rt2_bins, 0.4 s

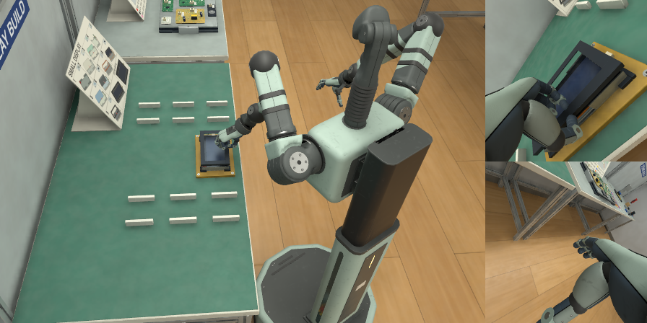R 418 -325 884, -1 0 -100, 100 -2 -1, 81, tips 13 -28 93, 18 106 93, 3 107 94, -10 107 91. L 446 164 840, 0 5 -100, -50 -87 -4, 5, tips 15 -26 90, 15 -49 91, 5 -38 53, -8 -36 47. Base. Camera -524 852 2004, 54 -43 -72, -59 -81 4

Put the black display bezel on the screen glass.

0 128 128 128 128 128 128 0 128 128 128 128 128 128 128 128 128 128 128 128 128 128 123 130 129 130 255 128 128 128 128 128 128 128 128 128 128 128 128 128 128 128
